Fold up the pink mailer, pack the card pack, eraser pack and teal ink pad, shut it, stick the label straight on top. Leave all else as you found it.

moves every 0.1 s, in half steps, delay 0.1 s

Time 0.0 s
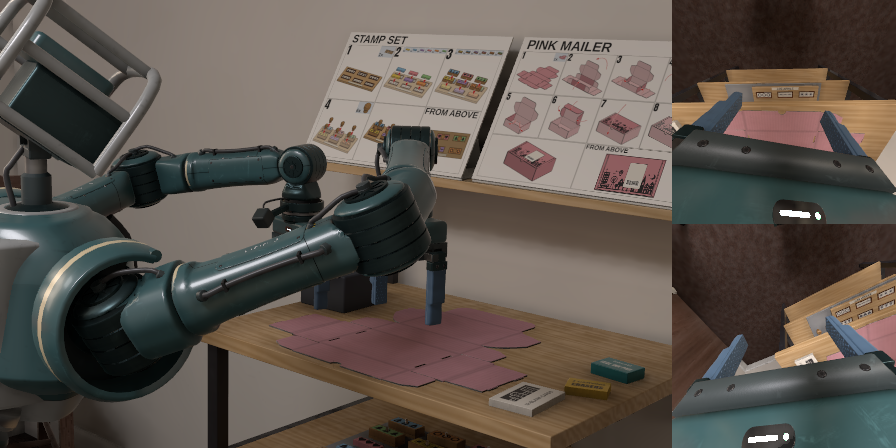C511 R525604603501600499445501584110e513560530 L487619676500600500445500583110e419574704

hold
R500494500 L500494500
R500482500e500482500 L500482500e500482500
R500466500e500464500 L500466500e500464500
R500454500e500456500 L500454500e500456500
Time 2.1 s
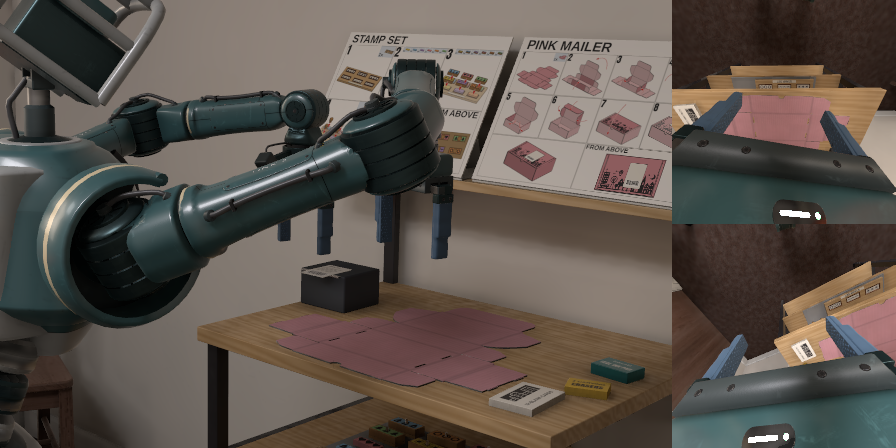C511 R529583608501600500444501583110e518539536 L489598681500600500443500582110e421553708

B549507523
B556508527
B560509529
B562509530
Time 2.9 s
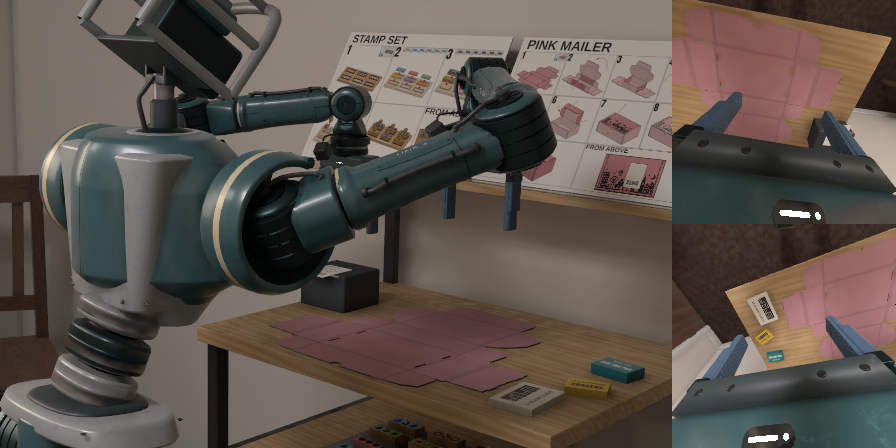C511 R559583663501600499431501573110e559539589 L508598729500600500431500572110e435553743

B529504514
B515502507
hold
hold
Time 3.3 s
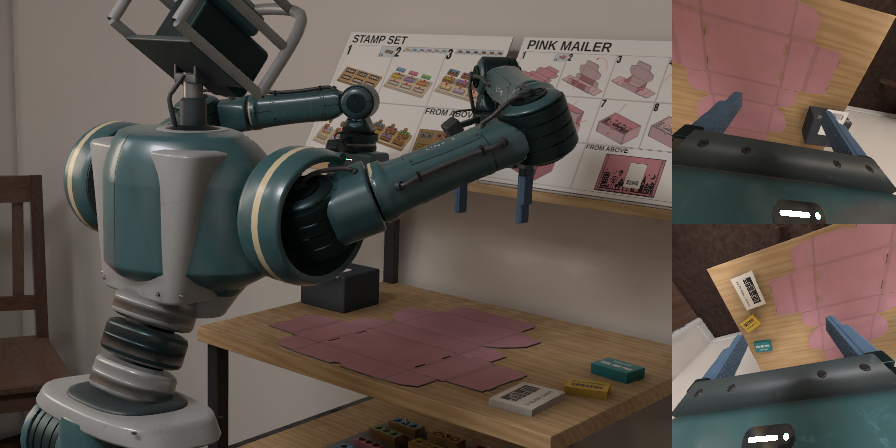C511 R563583673501600499429501571110e565539599 L510598737499600500429500570110e437553750

hold
hold
hold
hold
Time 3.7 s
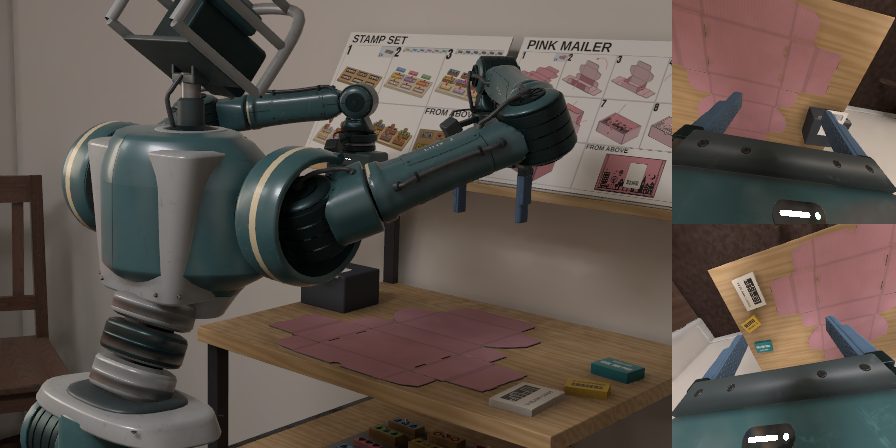C511 R562583672501600499429501571110e565539599 L510598737500600500429500570110e437553749

hold
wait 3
R507540520501500502460 L502530517499500498460
R515582539503500503460 L504562532497500497460
R518600548503500503460 L506576541495500497460
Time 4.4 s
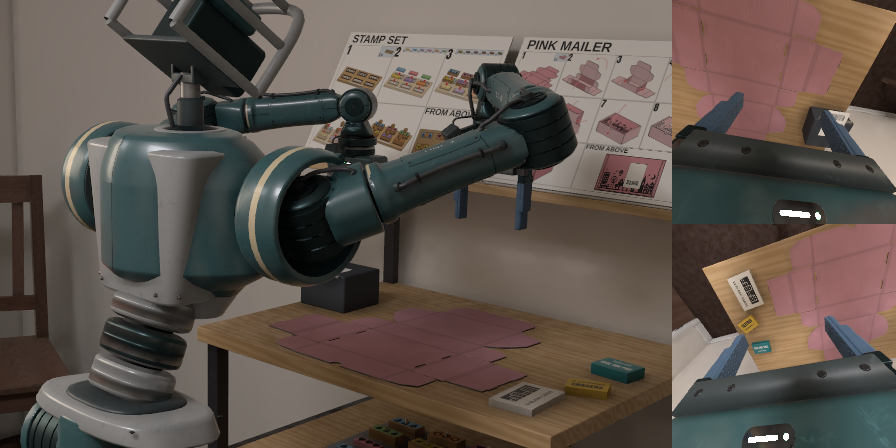C511 R564592676499600500430499571098e566543602 L510604740501600499429501570097e436557751

R516596548505500503460 L506572539497500495460
R517596546505500503460e507538537 L504572538497500495460
R517596546505500503460e504536540 L504574538497500497460
R516596548505500503460 L506574539497500497460
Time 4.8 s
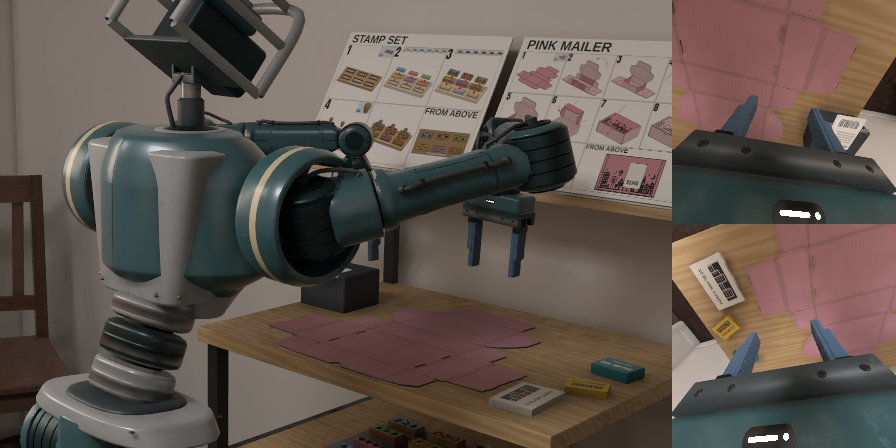C511 R567613687497600503429495571062e568552610 L511620749503600496429505570061e435566752

R517596546505500505468 L507572537495500495500
R517596546 L505572536e500532500
R517596544503500503500 L504574532497500495500e504528499
R512600534 L505576522
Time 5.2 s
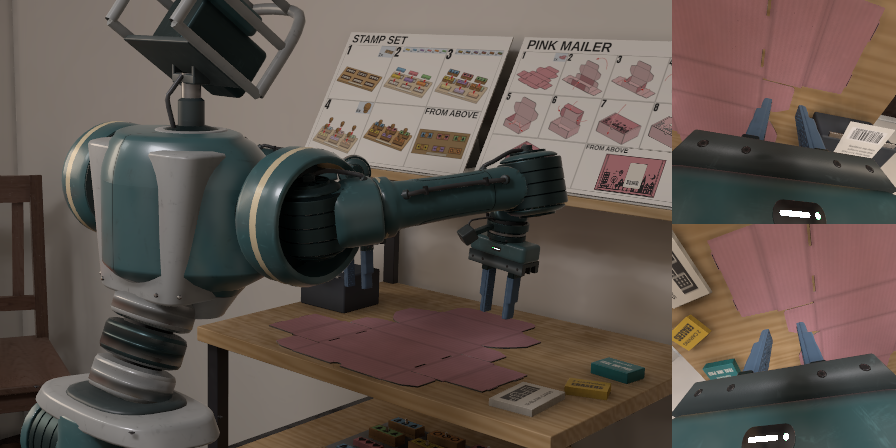C511 R571634696493600506429491570030e567564620 L512637757506600493430509570030e435573752

R509598521504500501500 L503574513499498498500
R503572511 L502558507
R501540504 L501536504
R500516500 L500516500
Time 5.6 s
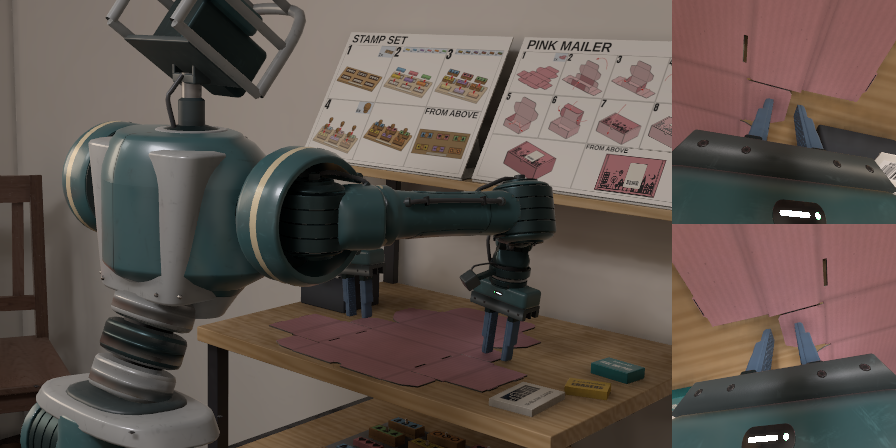C511 R572649699493599507429490570030e566572625 L513649759507599493429510570030e436580751

hold
hold
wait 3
R492502508 L506500491
R483500516 L515498483
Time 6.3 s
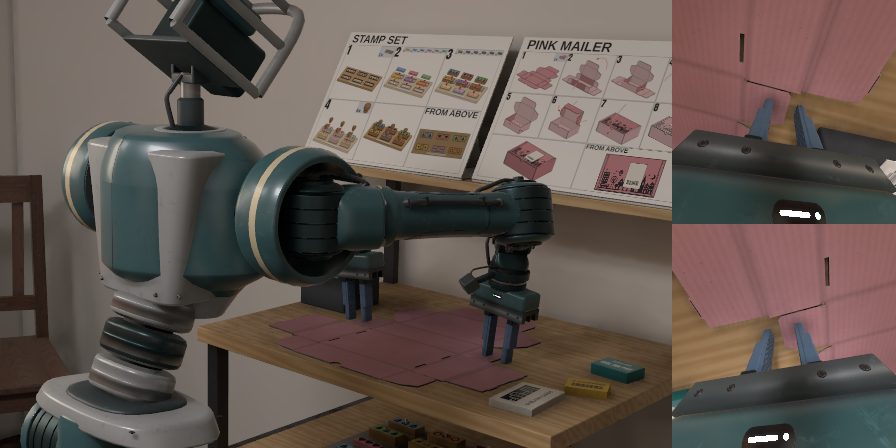C511 R572649699493600507429490570031e566572625 L513650759507599493429510570031e436580751

R481498518 L514498485
R489498512 L508498492
R492498506
hold
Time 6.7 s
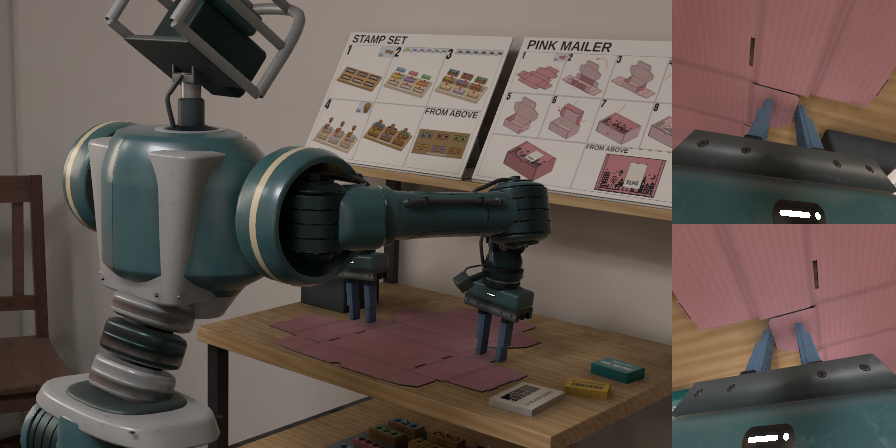C511 R570649702494600507429491570031e565572627 L514650756507600493429510570031e438580751

R492496506 L507496496
R492492506 L508492494
R492482506 L508482492
R490470508 L509472490
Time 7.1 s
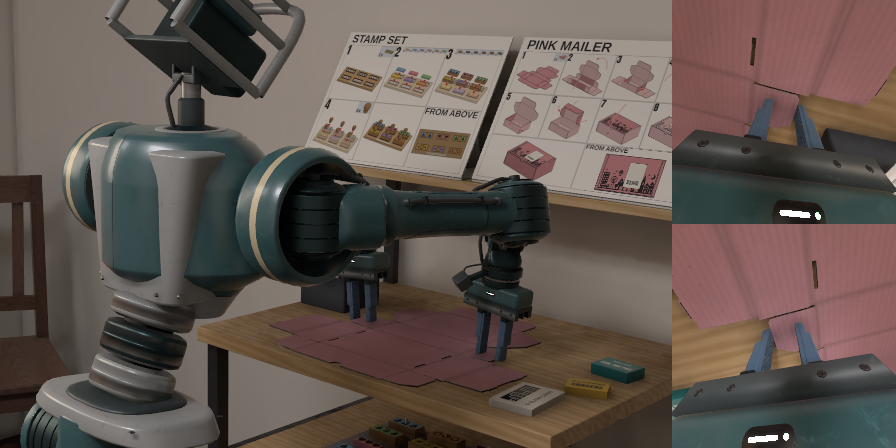C511 R570648702494600506429491570031e565572627 L515648757506600494429509570032e438579751

R484458514 L514460485
R475450522503498505500 L521452476497502497500
R461450537512498511500 L537452462490502489500
R447462550518500519500 L549462449482500483500e509494496
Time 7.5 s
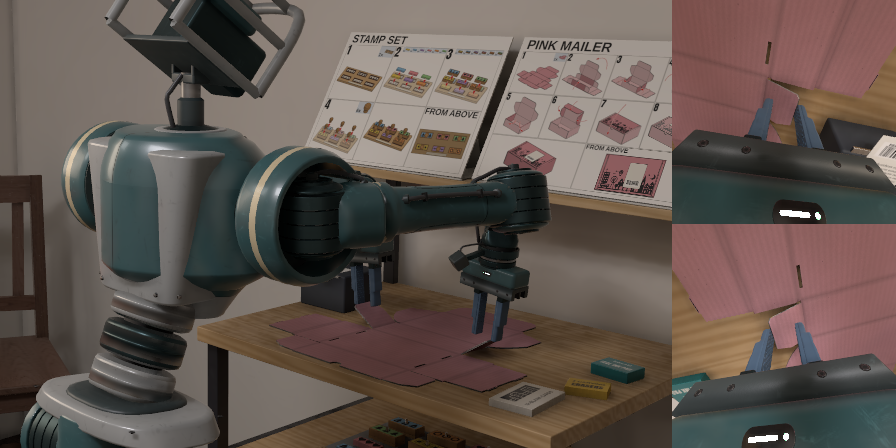C511 R566638705492599509430488570032e565568628 L518638753509599492429512570032e440576751

R439488558522500525500e495512511 L559488439475500477500e510512494
R442520555522498525500 L557520442475502477500e512532493
R456550542521498524500 L542552457476502479500e500548494
R473570526517500521500 L526572474478500482500e493556496
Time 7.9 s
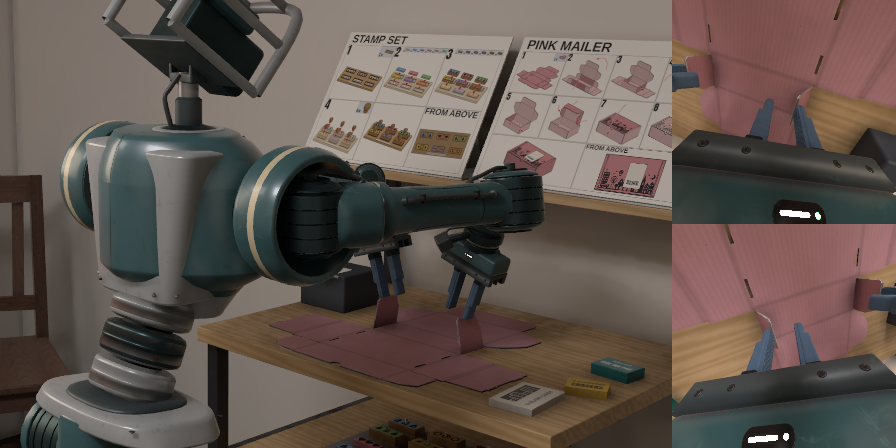C511 R555637716476594524433466566030e564572630 L529637742525594476434534567030e442579749

R488558515513502514500 L516562488485498488500
R492528506 L508528492
R498516501 L503514497
R501504498498498499500 L498502501502500501500
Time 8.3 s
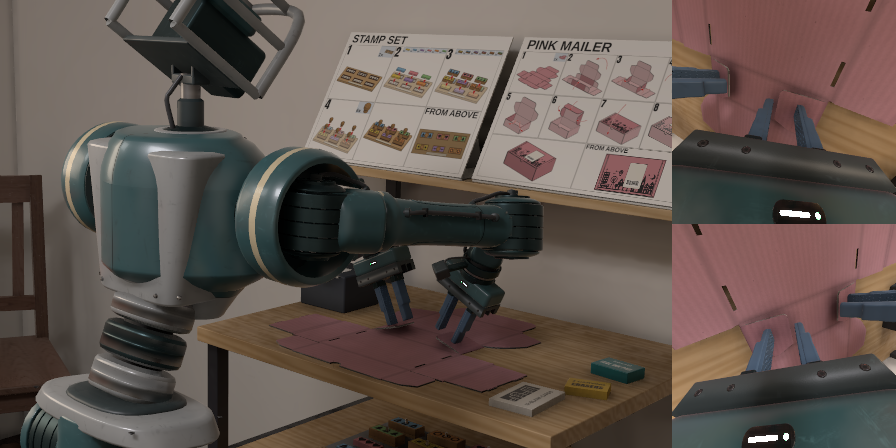C511 R553646719470591530435458564030e563579630 L532646740530591470435542563030e441586748

R510462484490500491500 L485462510510500509500
R517424465480500480500 L466426518520500520500
R514422438477500477500 L436424514523500523500
R505448410477500477500 L408448505523500523500e449446522
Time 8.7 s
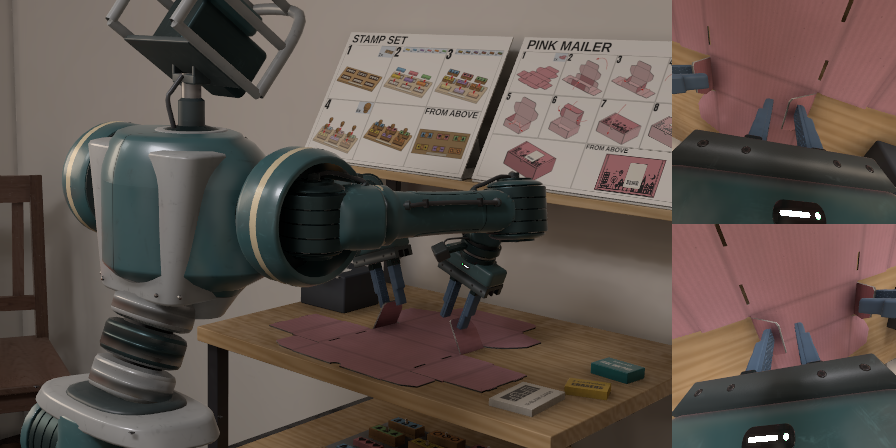C511 R555634711481596519432473568030e565568627 L524634742520596482431527568030e439576751

R488482397484500483500 L398482488516500517500e434464522
R472504395490500491500e520474425 L398504471510500511500
R462520399493500496500 L401520461504500507500
R457522406495498497500 L404524456503502505500
